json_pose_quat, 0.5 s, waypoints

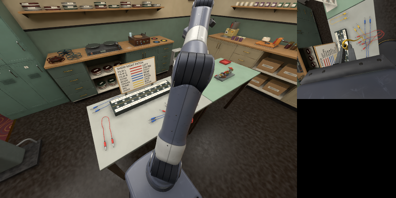R 429 -438 538, 30 -35 -89, -95 -5 -30, 13. Base. Head -31 45. Camera 10 110 762, 60 -37 -71, -52 -85 0
{"arm": {"position": [0.429, -0.438, 0.538], "rotation": [0.020, 0.687, -0.687, 0.234], "gripper": 0.013}, "base": [0.000, 0.000, 0.000], "head": [-0.549, 0.787]}

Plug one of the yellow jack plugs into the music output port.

{"arm": {"gripper": 0.000}}
